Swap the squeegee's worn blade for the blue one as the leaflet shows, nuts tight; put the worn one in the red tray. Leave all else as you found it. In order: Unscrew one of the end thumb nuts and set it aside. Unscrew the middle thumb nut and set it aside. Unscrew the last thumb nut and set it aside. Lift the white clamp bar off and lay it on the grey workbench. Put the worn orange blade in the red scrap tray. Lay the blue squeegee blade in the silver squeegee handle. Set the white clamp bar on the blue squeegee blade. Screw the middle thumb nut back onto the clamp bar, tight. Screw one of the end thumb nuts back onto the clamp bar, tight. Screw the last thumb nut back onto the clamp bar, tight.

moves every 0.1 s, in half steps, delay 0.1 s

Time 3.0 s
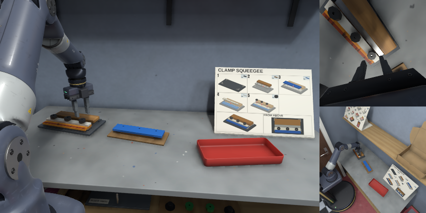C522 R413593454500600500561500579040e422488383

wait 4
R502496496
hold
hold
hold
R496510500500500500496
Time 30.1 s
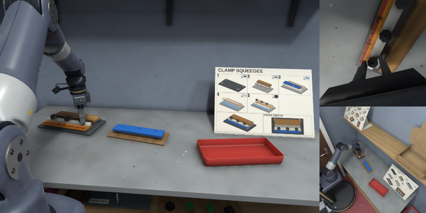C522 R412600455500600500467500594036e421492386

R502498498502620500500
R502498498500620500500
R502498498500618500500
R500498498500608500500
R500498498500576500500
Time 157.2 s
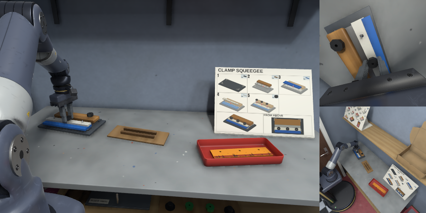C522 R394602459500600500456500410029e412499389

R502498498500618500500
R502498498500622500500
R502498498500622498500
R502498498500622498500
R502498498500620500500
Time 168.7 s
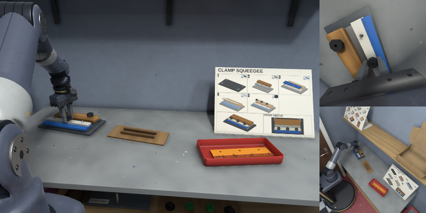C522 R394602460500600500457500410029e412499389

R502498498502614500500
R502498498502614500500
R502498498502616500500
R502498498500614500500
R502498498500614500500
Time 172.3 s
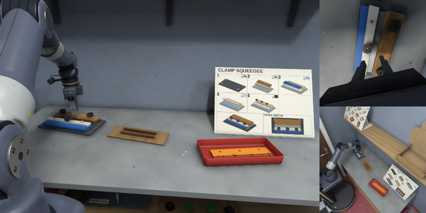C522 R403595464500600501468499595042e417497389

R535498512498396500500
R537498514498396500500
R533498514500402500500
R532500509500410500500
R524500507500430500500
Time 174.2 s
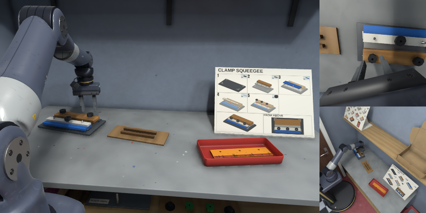C522 R416595469500600500401500489042e423501392

R502528500502500500500
R502530500
R502522498500500500483
hold
R500502498
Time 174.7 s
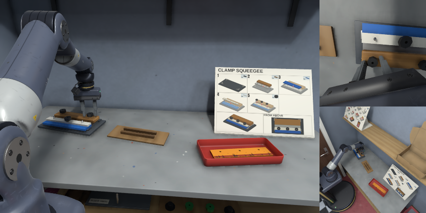C522 R416601469500600500401500489035e423504394

hold
hold
hold
R502480498502498500495
R502466498502492500500
R500468492500462500500
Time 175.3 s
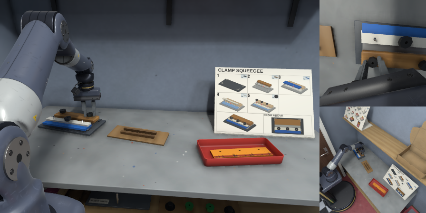C522 R416600469500600500401500488029e423503393

R497484484498430500500
R495492480500408500500
R495496480500398500500
R497498478500394500500
R497498478500394500500
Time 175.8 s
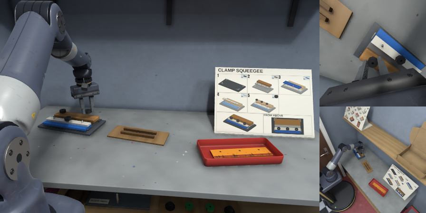C522 R415595466500600500428500431029e423498391

R495498478500396500500
R495500478500396500500
R495498480500394500500
R495496480500392500500
R495498478500394500500
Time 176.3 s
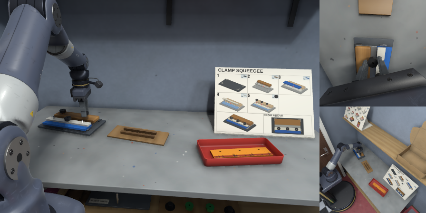C522 R413595461500600500518500402029e422494388

R495498478500394500500
R497498480500400500500
R497500482498410500500
R499504486498434500500
R498508490500462500500
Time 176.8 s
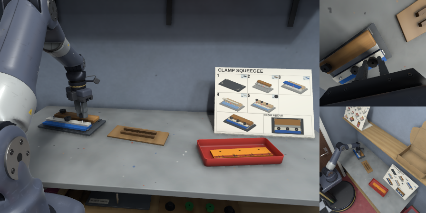C522 R412596456500600499590500456029e422491385

R500506494500482502500
hold
hold
hold
R502498498502500498500
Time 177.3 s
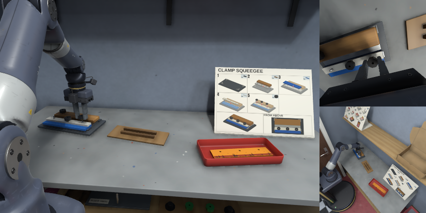C522 R412597454499600499596500473029e421491385

R500500498
R500504498502500500500
R500508498
R502508498
R500508498
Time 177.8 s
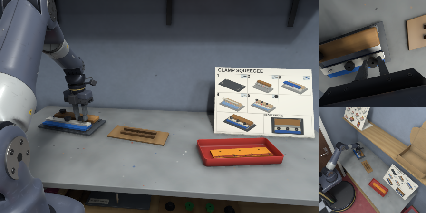C522 R412599455500600500596500474029e421491385

R502508498
R500508498
R502508498
hold
hold
R500502498500550500500
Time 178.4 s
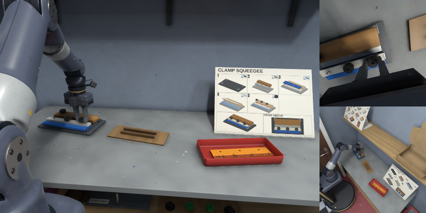C522 R412600455500600500596500473029e421492386

R500502498500600500500
R502502498500620500500
R502502498500620498500
R502502498500622498500
R502502498500622500500
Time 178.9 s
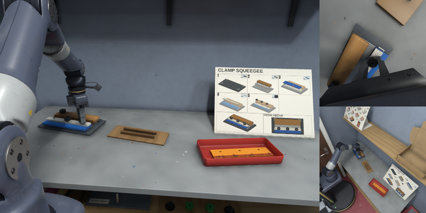C522 R412600455500600500548500412029e421492386

R502502498500620500500
R502502498500620498500
R502502498500620500500
R500502498502622500500
R500502498502622498500
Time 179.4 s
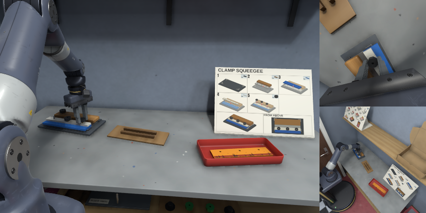C522 R412601455500600499442500418029e421493387

R500502498500622500500
R500502496500620500500
R500502496500622500500
R500502498500622500500
R500502498500622500500
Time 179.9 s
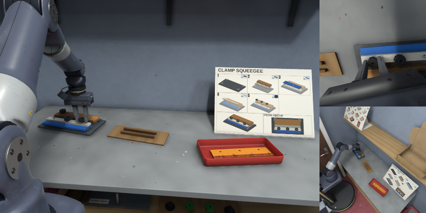C522 R412601455500600499401500516029e421493387

R500502498502622500500
R500502498502620500500
R500502498500620500500
R500502498500622500500
R500502498502622500500
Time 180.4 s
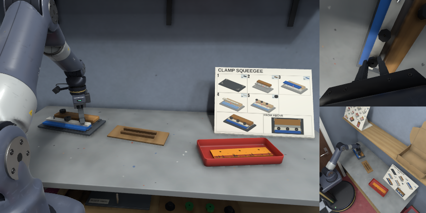C522 R412601455499600500471500596029e421492387

R500502498502624500500
R500502498500620500500
R500502498500616500500
R500502498500588500500
R500502498500552500500
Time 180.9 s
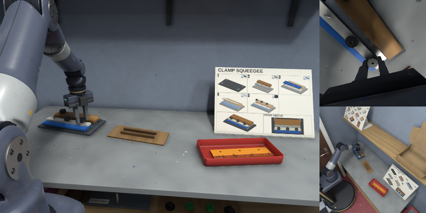C522 R412601455499600500573500569029e421492386

R500502498500524500500
hold
hold
R500498498
hold
hold
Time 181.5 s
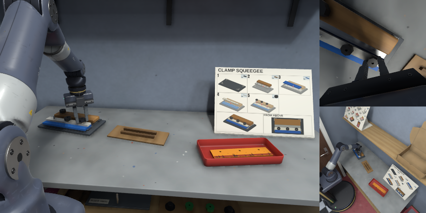C522 R412601455499600500587500549029e421492386

hold
R500498498500500500510
R500498498500500500507
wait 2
R502498498500496500500
R502500498500460500500
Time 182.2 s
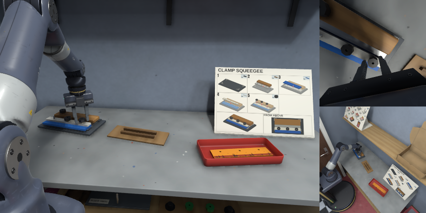C522 R412601455500600500587500550036e421492386

R502502498500414500500
R502502498500390500500
R500500498500382500500
R500498498500380500500
R500498498500378502500
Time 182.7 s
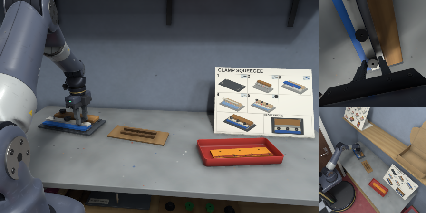C522 R412601455500600500519500598036e421493387

R502498498500378502500
R502498496500380500500
R502498496500380500500
R500498498500378500500
R502498498500378500500
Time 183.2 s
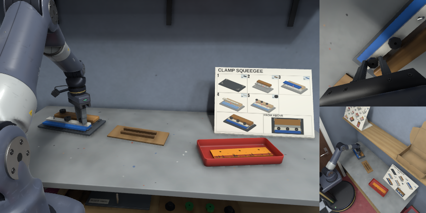C522 R412601454500600500420500560036e421493387

R502498498500382500500
R502498498498380500500
R500498498498382500500
R500498498500380500500
R502498498500380500500
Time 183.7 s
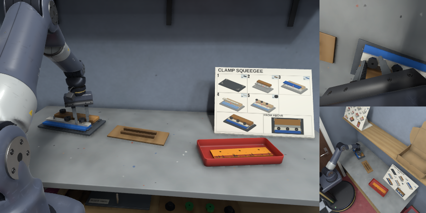C522 R412601455500600499411500454036e421493387

R502498498500380500500
R500498498500380500500
R500498498500380500500
R502498498500380500500
R502498498500380500500
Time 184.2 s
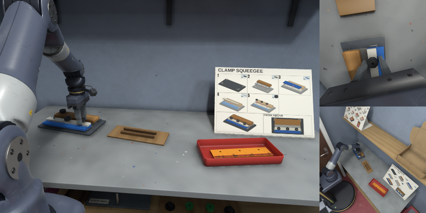C522 R412601455501600500502500400036e421493387

R502498498500378500500
R500498498498380500500
R500498498498384500500
R502498498500410500500
R502498498500442502489
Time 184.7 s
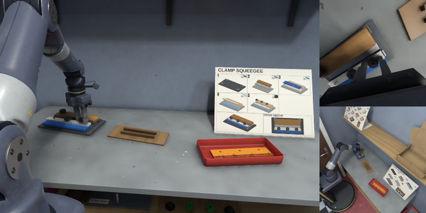C522 R412601455501600500590499455036e421493387

R502498498500472502500
hold
hold
R500498498500504500500
R500498498500540500495
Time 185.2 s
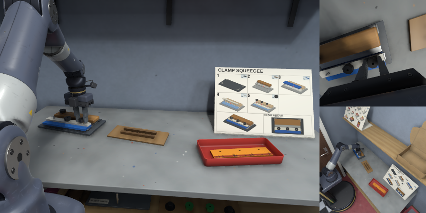C522 R412601455500600500596500473029e421493387

R500498498502586500500
R500498498502612500500
R500498498500618500500
R500498498500620500500
R500498498500620500500
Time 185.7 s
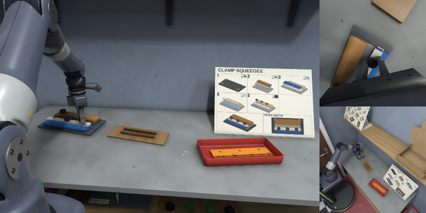C522 R412601455500600500541500409029e421493387

R500498498500620500500
R500498498500620500500
R500498498500622500500
R500498498500620500500
R500498498500620500500
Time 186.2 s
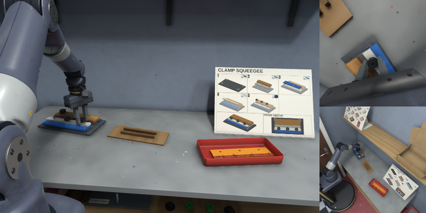C522 R412601455500600499436500423029e421493387

R500498498500618500500
R500498498500620500500
R500498498500622500500
R500498498500622500500
R500498498500618500500
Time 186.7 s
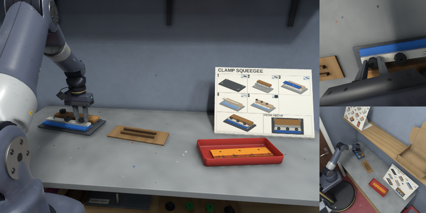C522 R412601455499600499403500523029e421493387

R500498498500620498500
R500498498500620498500
R502498498500620500500
R502498498500620500500
R502498498500620498500
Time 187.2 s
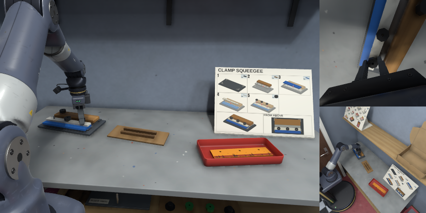C522 R412601455499600500478500598029e421493387

R502498498502622498500
R500498498502620500500
R500498498500616500500
R502498498500590500500
R502498498502560500500
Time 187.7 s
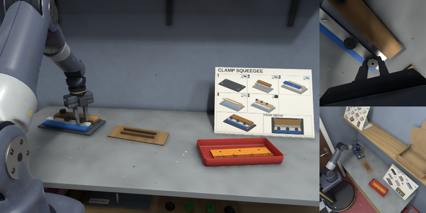C522 R412601455500600500576500564029e421493387

R502498498502528500500
hold
R502498498500502500500
hold
R500498498500500500510
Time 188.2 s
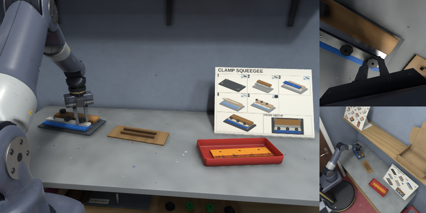C522 R412601455499600501587500549029e421492387

R500498498500500500507
hold
hold
R502498498500496500500
R502498498500458500500
R502498498500412500500
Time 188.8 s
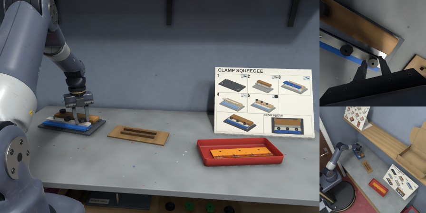C522 R412601455500600500587500550036e421492387

R500498498500388500500
R500498498500384500500
R500498496500380500500
R502498496500378500500
R502498498500378500500
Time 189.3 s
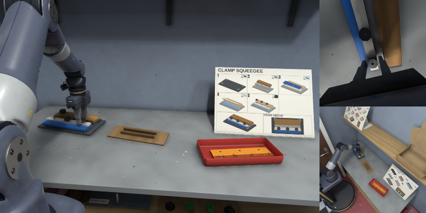C522 R412601455500600500508500600036e421493387

R502498498500382500500
R500498498498380500500
R500498498498380500500
R502500498500382502500
R502498498500378502500
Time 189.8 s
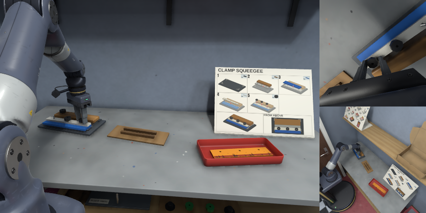C522 R412601455500600499414500551036e421493387

R502498498500380500500
R500498498500380500500
R500498496500380500500
R502498498500382500500
R502498498500382500500
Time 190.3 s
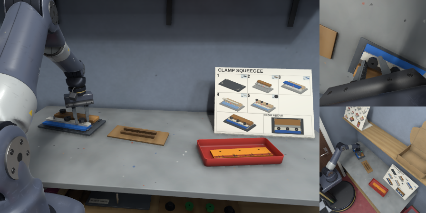C522 R412601455500600499417500444036e421493387

R502498498500382500500
R500498498500380500500
R500498498500380500500
R502498498500380500500
R502498498500382500500
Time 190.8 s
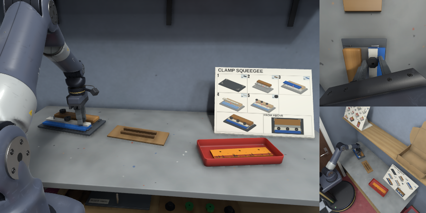C522 R412601455501600500514500401036e421493387

R502498498500380500500
R500498498500384500500
R500498498500410500500
R500498498500442500489
R502498498500470500500
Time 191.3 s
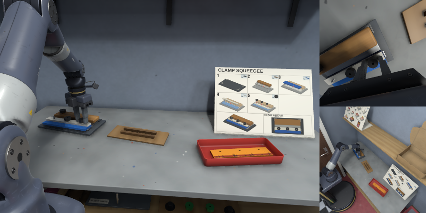C522 R412601455501600500592500460036e421493387

hold
hold
R502498498500504500500
R502498498500540500495
R502498498502588500500
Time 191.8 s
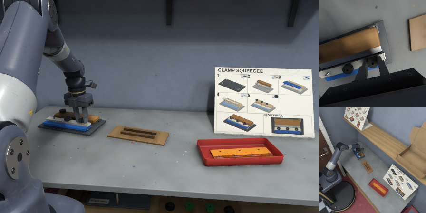C522 R412601455501600500596499472029e421493387

R502498498502612500500
R502498498500618500500
R502498498500622500500
R502498498502618500500
R502498498502618500500
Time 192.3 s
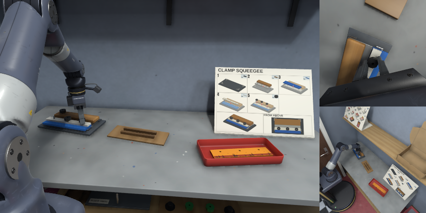C522 R412601455501600500530499405029e421493387

R502498498502620500500
R502498498502618500500
R502498498500620500500
R502498498500620500500
R500498498500620498500
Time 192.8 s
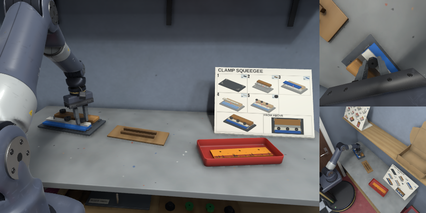C522 R412602455500600499428500430029e421493387

R500498498500620498500
R500498498500622500500
R500498498502618500500
R500498498502620498500
R500498498500618500500
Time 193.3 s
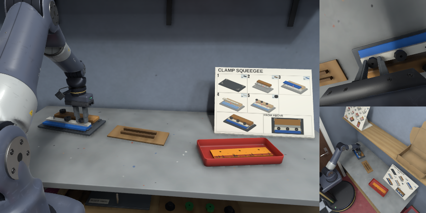C522 R412602455500600499406500535029e421493387

R500498498500618500500
R500498498500620500500
R500498498500620500500
R500498498500622500500
R500498498500618500500
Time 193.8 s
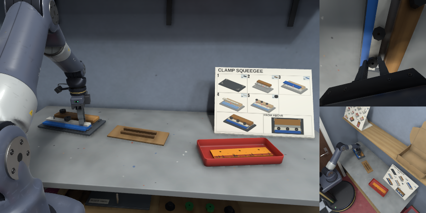C522 R412602455499600500490500600029e421493387

R500498498500620500500
R500498498500616498500
R500498498500592498500
R500498498502560500500
R500498498502528500500
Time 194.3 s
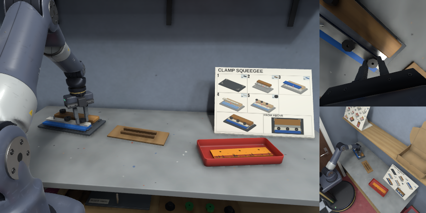C522 R412602455500600500580500559029e421493387

hold
hold
R500498498500500500510
R500498498500500500507
hold
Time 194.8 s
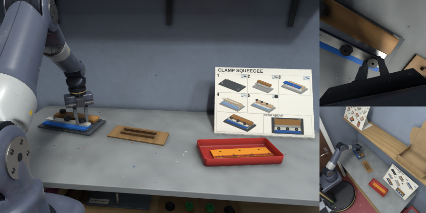C522 R412602455499600500587500549033e421492387

hold
R502498498500496500500
R502498498500460500500
R502498498500414500500
R502498498500388500500
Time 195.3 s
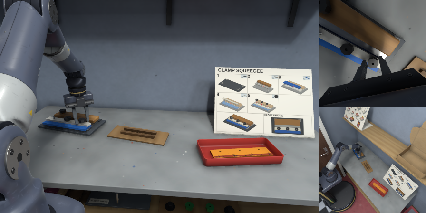C522 R412602455500600500581500559036e421493387

R502498498500380500500
R500498498500380500500
R500498498500380500500
R500498498500380502500
R502498498500380502500
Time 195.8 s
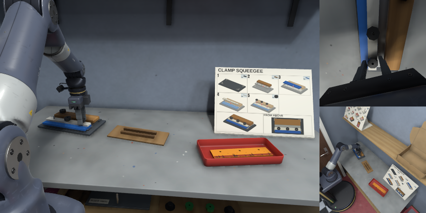C522 R412602455500600500485500599036e421493387

R502498498500382500500
R502498496500382500500
R500498496500380500500
R502498498500382500500
R500498498500380500500
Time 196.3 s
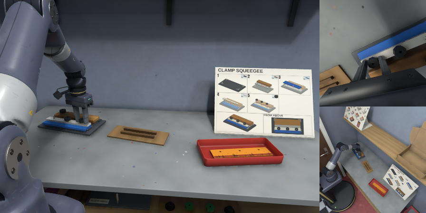C522 R412602454499600500405500530036e421493387

R502498498500380500500
R502498498500380500500
R502498498500380500500
R500498498500380500500
R500498498500380500500
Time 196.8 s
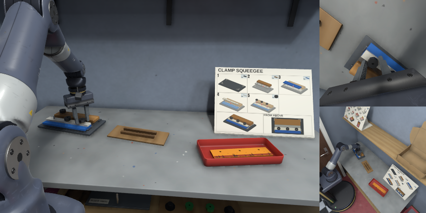C522 R412602455500600500431500427036e421493387

R502498498500378500500
R502498498500380500500
R502498498500380500500
R500498498500380500500
R500498498500380500500
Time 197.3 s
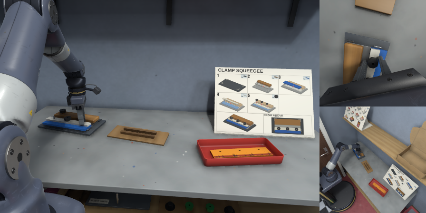C522 R412602455500600500535500406036e421493387

R500498498500384500500
R502498498500408500500
R502498498500442500489
R502498498500472500500
hold
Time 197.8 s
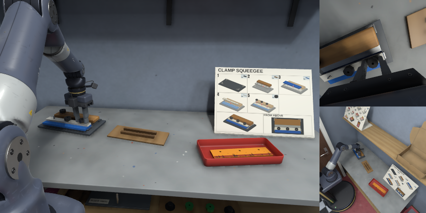C522 R412602455501600500595499469033e421493387

hold
R500498498500502500500
R500498498502540500496
R500498498502588500500
R500498498500614500500
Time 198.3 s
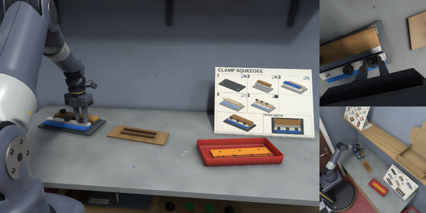C522 R412602455501600500593500462029e421493387

R500498498500618500500
R500498498502620500500
R500498498502622500500
R500498498500620500500
R500498498500620500500
